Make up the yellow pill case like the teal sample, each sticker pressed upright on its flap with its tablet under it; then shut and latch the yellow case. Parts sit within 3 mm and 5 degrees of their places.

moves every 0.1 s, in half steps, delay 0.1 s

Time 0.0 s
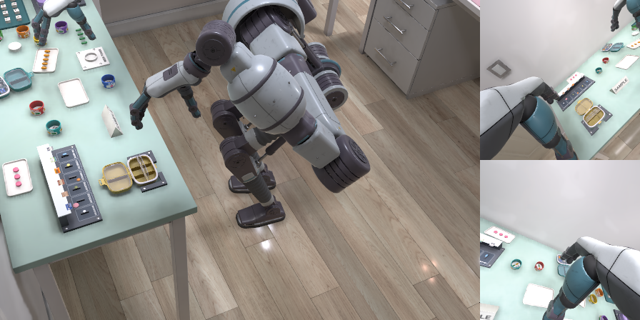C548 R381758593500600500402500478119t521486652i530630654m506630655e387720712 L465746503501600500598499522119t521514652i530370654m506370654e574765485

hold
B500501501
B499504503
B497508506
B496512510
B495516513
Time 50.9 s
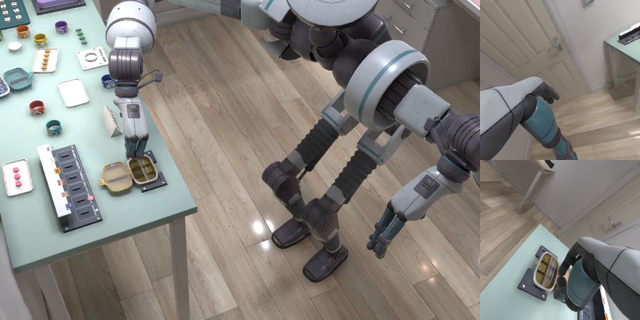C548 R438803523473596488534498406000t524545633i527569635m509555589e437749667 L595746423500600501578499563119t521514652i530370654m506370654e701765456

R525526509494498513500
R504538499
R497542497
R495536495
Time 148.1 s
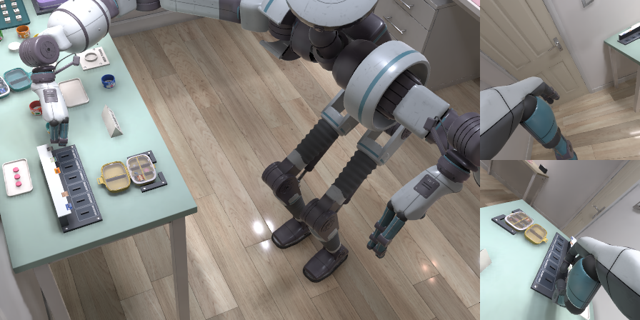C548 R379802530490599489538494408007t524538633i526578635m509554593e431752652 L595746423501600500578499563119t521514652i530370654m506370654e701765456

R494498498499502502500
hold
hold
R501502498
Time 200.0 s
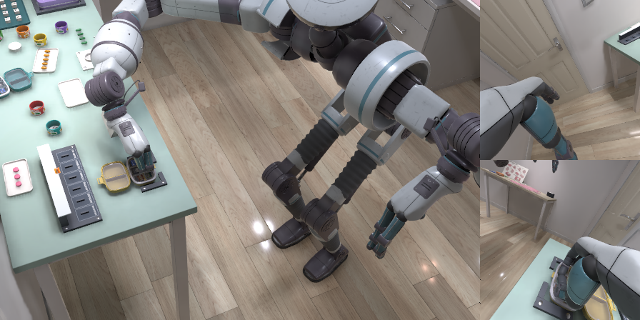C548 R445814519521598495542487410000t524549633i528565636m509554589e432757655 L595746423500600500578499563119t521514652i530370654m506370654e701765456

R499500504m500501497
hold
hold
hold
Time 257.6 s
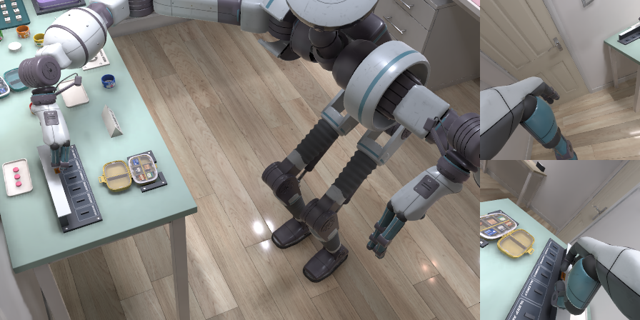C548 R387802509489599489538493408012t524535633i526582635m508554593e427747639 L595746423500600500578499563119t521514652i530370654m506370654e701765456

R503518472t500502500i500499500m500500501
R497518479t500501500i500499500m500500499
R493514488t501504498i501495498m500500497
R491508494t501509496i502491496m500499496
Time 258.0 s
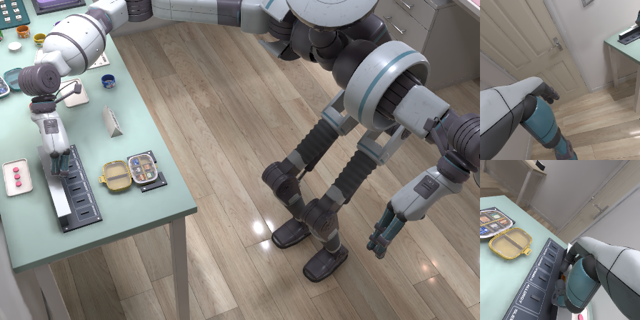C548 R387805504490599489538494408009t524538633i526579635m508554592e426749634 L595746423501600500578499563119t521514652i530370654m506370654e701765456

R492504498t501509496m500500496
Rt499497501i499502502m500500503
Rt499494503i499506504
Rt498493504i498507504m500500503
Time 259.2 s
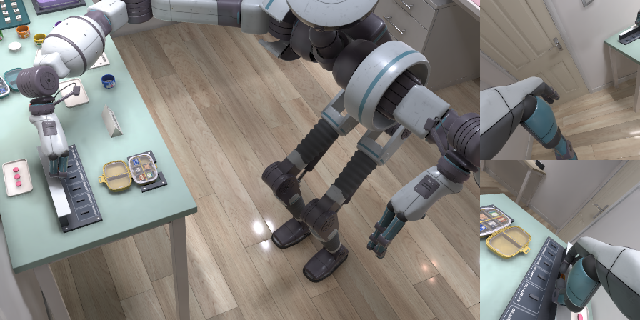C548 R386806504489599489538494408004t525541633i526576635m509554593e426749634 L595746423500600500578499563119t521514652i530370654m506370654e701765456

Rt499499499i500498499
Rt500499499i501497499m500500497
Rm500500496
R498498499
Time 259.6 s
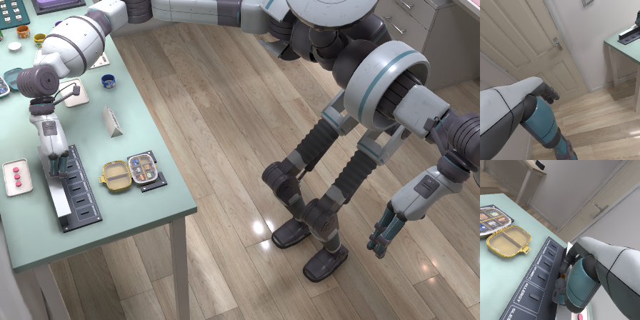C548 R386806504489599489538494408004t525540632i527575635m509554590e426749634 L595746423500600500578499563119t521514652i530370654m506370654e701765456

R500494500i500497499m500500496
R503488503
R509486504t500501500m500500497
R518488509i500499500
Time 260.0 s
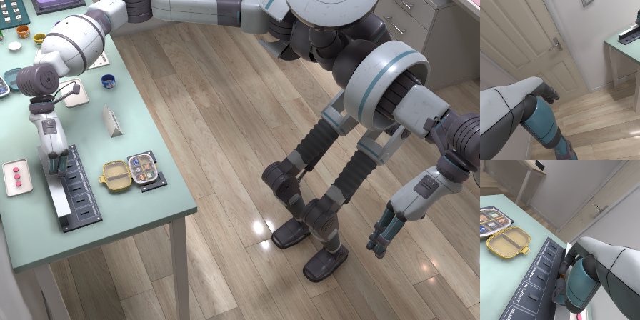C548 R387804504489599489538493408003t525540633i527573634m509554586e426749635 L595746423500600500578499563119t521514652i530370654m506370654e701765456

R526490513502500499500e503486519
R541494517504502491500e503486519
R556498521506504485500t499502500e504492524
R576506526510506478500e505498526
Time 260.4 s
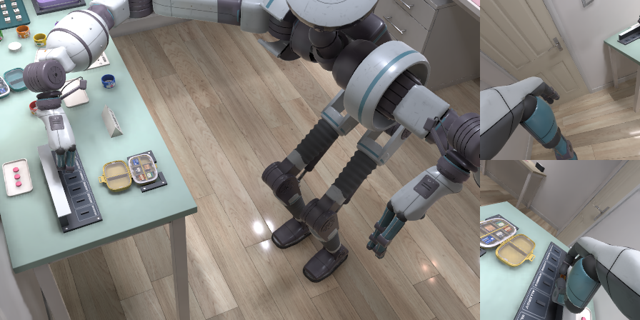C548 R395802508494599491536494407002t525541633i527573634m509554585e427746639 L595746423500600500578499563119t521514652i530370654m506370654e701765456

R588510534513506473500e505500526
R597510534515506469500i500498500e507500529
R598512536515506469500e507502529
R598512536515506469500e508504531
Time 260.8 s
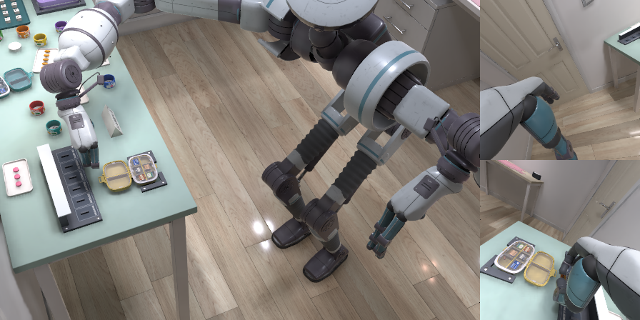C548 R412804514511599499531496405001t524542633i527572635m509554585e428746644 L595746423500600501578499563119t521514652i530370654m506370654e701765456

R598512536513506468500i500500499e509506529
R593514533512506470500m500500501e508508525
R585516531512504472500i500501500m500500502e508508525
R568522526509504482500i500499501
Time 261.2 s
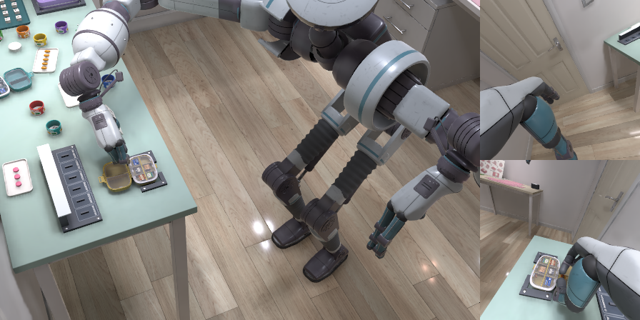C548 R434807522532594508527499404001t524542633i527573634m509554586e431747652 L595746423500600500578499563119t521514652i530370654m506370654e701765456

R551526520505502489500i500499500
R536528514t500501500
R525526509
R514516504i500498500
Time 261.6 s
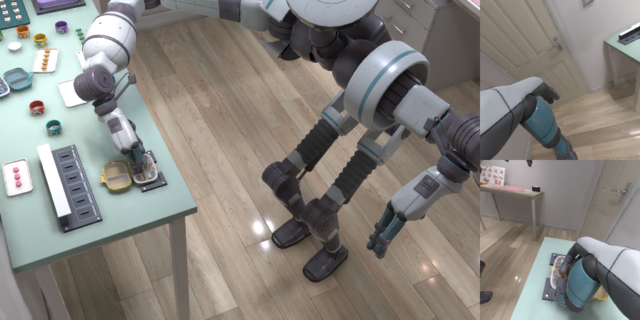C548 R443812525537593510526500403001t524542633i527573635m509554587e432750655 L595746423500600500578499563119t521514652i530370654m506370654e701765456

R504504501m500500501
Ri500501500
Rm500500502
hold
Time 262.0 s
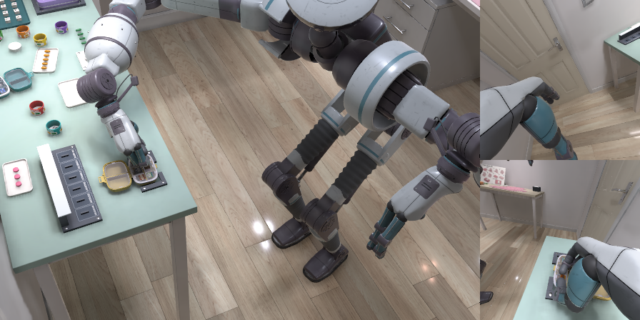C548 R444813526537592510526500403001t524542633i527573635m509554588e432750655 L595746423500600500578499563119t521514652i530370654m506370654e701765456

Rm500500502
hold
hold
R501504498
R501508498t500499500m500500502
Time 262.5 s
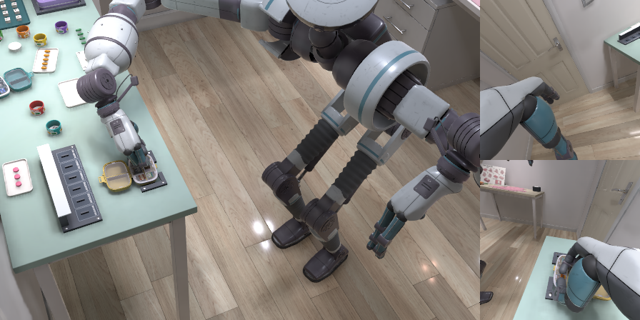C548 R444813525537592510526500403001t524542633i527574635m509554590e432750655 L595746423500600500578499563119t521514652i530370654m506370654e701765456

R500506500500502500500i500501500
Ri500502500m500501503
Rt500499500
R500500500
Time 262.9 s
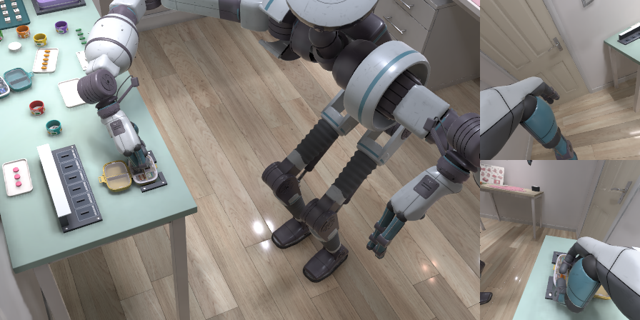C548 R444813525537592509525500403003t524542633i527575635m509554593e432750655 L595746423500600500578499563119t521514652i530370654m506370654e701765456

hold
hold
hold
hold
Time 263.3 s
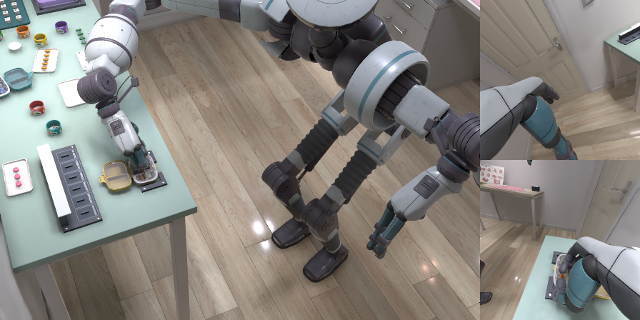C548 R443813525537592509525500403004t524541633i527576635m509555593e432750655 L595746423500600500578499563119t521514652i530370654m506370654e701765456

Rt500496500i499503500
Rt500493500i499506500
Rt500494500
hold
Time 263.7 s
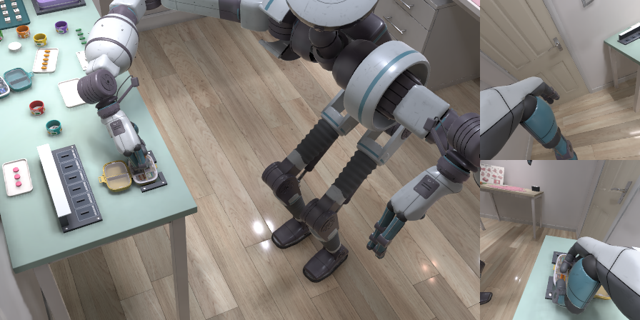C548 R443813525537592509525500403011t524536633i526580635m509555593e432750655 L595746423500600500578499563119t521514652i530370654m506370654e701765456

hold
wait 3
R497482497
R494466492499498502500
R486460476497496512500e492476481
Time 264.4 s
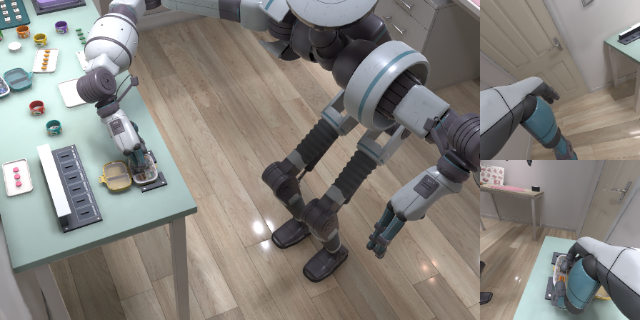C548 R443810525536593509525500403013t524535633i526582635m509555593e432749655 L595746423500600500578499563119t521514652i530370654m506370654e701765456

R481466456494492521500
R473470437490490530500
R471474428489488534500
R471476430489488534500
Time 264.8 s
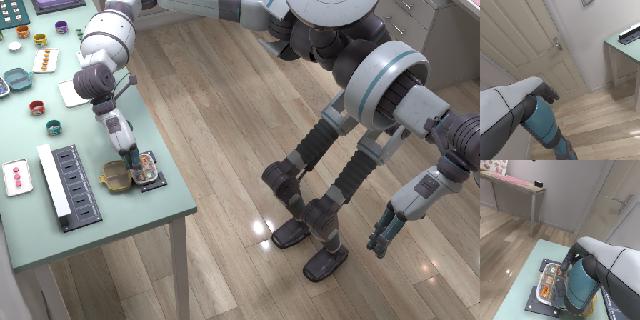C548 R437804513518598505532499405013t524535633i526582635m509555593e429745646 L595746423501600500578499563119t521514652i530370654m506370654e701765456

R473476437489490532500e489478449
R481482454491494525500e493480465
R489490470494496515500
R495498488496498507500
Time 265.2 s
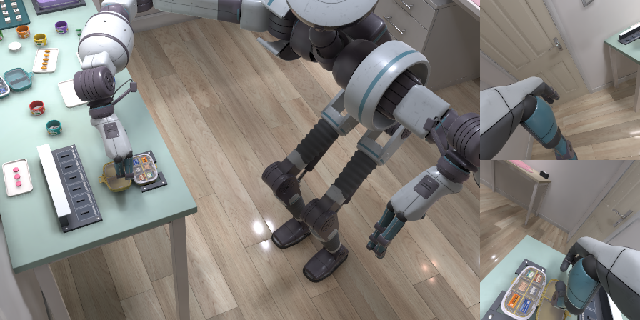C548 R432801503501600501537500407013t524535633i526582635m509555593e427742638 L595746423501600500578499563119t521514652i530370654m506370654e701765456

hold
R500500500
hold
Ri500501500
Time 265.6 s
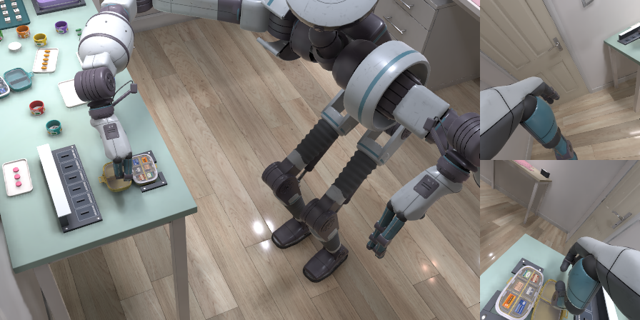C548 R432801502500600500537500407013t524535633i526582635m509555593e427742638 L595746423500600500578499563119t521514652i530370654m506370654e701765456

Rt516507503i499511504m500500506
Rt544527500i500545510m498511536
Rt558550486i502572500m496563561
Rt546566468i508578482m497618538
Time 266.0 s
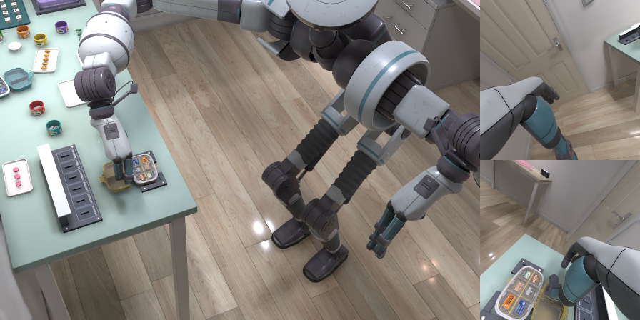C548 R432801502500600500537500407018t565557635i525624646m507566631e427742638 L595746423500600500578499563119t521514652i530370654m506370654e701765456

Rt512569458i510552475m500618500
Rt491549467i510524482
Rt485525483i506504496m501524483
Rt491503500i499487513m500501499
